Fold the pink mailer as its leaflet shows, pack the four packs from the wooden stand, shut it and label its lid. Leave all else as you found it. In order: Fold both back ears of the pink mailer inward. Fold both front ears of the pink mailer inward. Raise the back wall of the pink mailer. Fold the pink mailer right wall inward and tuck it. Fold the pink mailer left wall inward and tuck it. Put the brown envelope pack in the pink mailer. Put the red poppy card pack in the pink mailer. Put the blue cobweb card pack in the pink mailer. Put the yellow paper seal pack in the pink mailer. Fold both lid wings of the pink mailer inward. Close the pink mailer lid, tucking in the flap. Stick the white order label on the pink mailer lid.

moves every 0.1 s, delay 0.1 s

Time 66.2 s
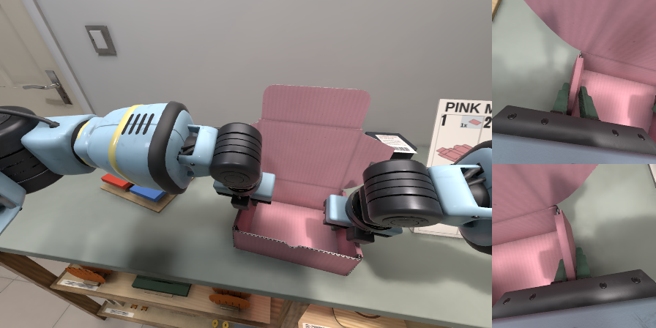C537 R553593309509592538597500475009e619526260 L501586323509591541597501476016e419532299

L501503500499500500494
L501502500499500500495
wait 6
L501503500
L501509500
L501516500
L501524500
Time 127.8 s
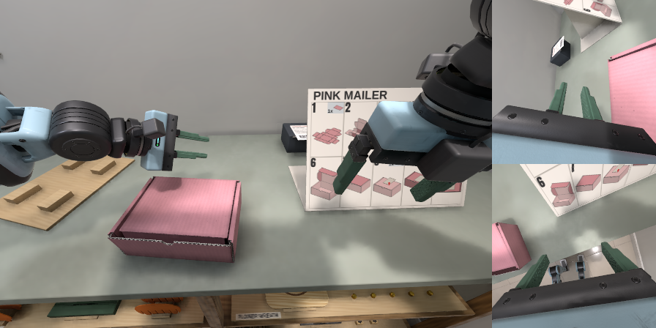C537 R548548294502598520599500488099e616509254 L475557340571547553486583446028e372522268

hold
hold
hold
hold
L519503511500497500500e515505519
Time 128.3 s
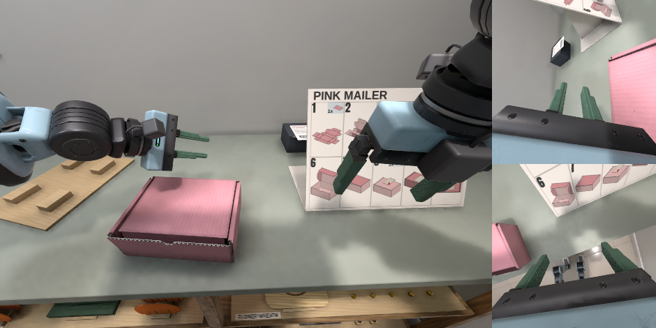C537 R548548294502598520599500488099e616509254 L475557340571546553486583446028e373522268

L538505521501494500504e530507535
L546507526501493500500
L546506525502493500500
L545505525502493499497
L545505525502493499500
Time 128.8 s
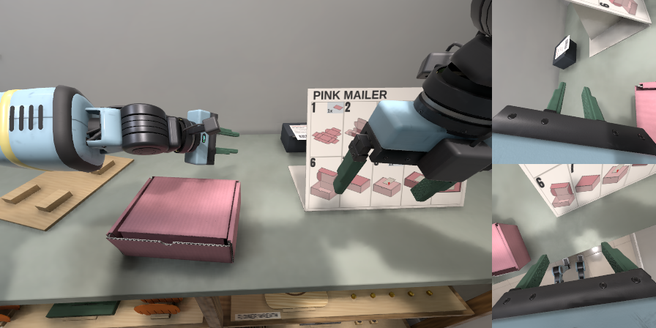C537 R548548294502598520599500488099e616509254 L495560351565546561491584446032e388525284

L545506525501493500500
L545506525501493500500e551508523
L545506525502493499500e552508519
L546506525502492499500e555509516
L545506524501492500500e557508511
